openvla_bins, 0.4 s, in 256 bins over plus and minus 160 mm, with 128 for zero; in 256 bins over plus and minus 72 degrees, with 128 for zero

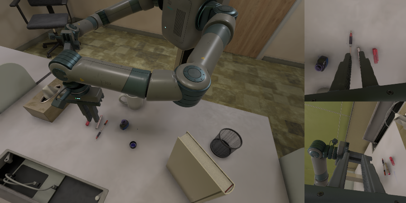R -381 -174 645, 24 79 -56, -17 61 78, 28. L -244 69 594, -5 64 76, -99 -11 3, 18. Camera 1406, 6 -64 -76

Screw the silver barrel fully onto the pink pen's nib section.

125 128 131 125 130 128 55 124 133 136 128 128 127 36
